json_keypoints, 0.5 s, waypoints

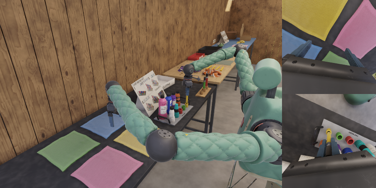R 521 -426 138, 0 0 -100, -31 95 0, 15. L 888 175 183, 0 0 -100, 0 100 0, 110. Base. Camera 401 1067 774, 31 -87 -39, -95 -32 -5
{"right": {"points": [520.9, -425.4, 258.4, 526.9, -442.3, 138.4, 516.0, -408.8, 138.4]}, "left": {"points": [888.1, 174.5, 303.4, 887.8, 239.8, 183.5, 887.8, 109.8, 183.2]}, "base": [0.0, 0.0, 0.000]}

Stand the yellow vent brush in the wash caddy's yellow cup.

{"right": {"points": [521.7, -427.0, 248.4, 526.8, -441.2, 128.5, 517.6, -413.0, 128.4]}, "left": {"points": [887.8, 174.9, 303.4, 887.6, 240.1, 183.5, 887.7, 110.1, 183.4]}, "base": [0.0, 0.1, 0.000]}
